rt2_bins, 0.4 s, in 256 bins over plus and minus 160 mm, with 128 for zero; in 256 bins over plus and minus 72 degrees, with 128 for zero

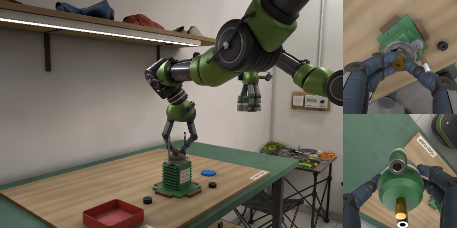R 593 -372 249, 0 0 -100, -75 66 0, 49, tips 0 -33 145, 12 33 146, -12 33 146. L 639 3 143, 5 6 -100, -66 -75 -8, 9, tips 0 14 143, 12 -12 145, -12 -12 145. Base. Camera 60 715 366, 64 -76 -12, -76 -65 0

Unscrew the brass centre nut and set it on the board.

0 128 128 128 128 128 128 187 128 128 128 128 128 128 128 128 128 128 129 128 127 128 55 222 128 141 133 128 118 132 128 117 132 128 128 128
